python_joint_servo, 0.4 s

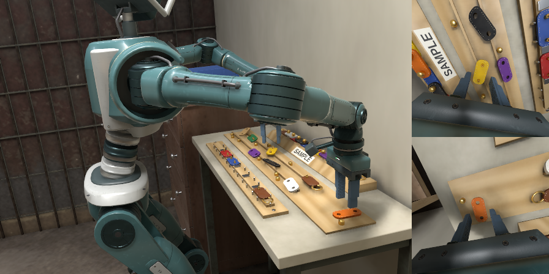R joints 89 57 -108 94 -92 71 -141, 473 -325 851, 0 0 -100, 3 100 0, 42. L joints 95 32 -115 93 -86 66 -65, 480 146 861, 0 -2 -100, -82 57 -1, 42. Torso joints 392. Base. Camera -9 -1038 1283, 20 94 -29, 97 -23 -9
right.servo_j([1.546, 1.002, -1.880, 1.634, -1.604, 1.237, -2.469])
right.gripper.move(0.042)
left.servo_j([1.663, 0.562, -2.011, 1.628, -1.499, 1.160, -1.143])
left.gripper.move(0.042)
torso.move(0.392)
base.move(0.000, 0.000, 0.000)

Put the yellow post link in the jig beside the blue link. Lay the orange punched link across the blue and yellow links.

right.servo_j([1.539, 1.001, -1.882, 1.634, -1.614, 1.226, -2.469])
left.servo_j([1.657, 0.562, -2.013, 1.625, -1.506, 1.153, -1.140])
